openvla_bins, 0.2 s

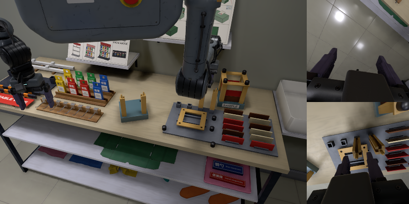R 256 -95 1077, 1 79 61, 96 17 -24, 40. L -441 10 822, 1 79 61, 99 -8 9, 94. Base. Camera 1555, -1 -79 -61

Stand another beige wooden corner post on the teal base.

128 142 139 128 129 129 109 128 128 128 128 128 128 255 128 128 128
